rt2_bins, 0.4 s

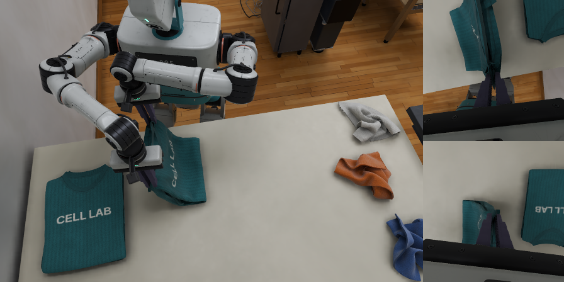R 533 11 1021, 10 8 -99, 19 -98 -6, 10. L 317 -36 1022, 1 7 -100, 19 -98 -6, 10. Base. Camera 807 242 1871, -45 -7 -89, -12 99 -2

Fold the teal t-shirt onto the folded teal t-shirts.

0 132 131 167 134 121 116 244 132 138 166 132 124 116 245 128 128 128
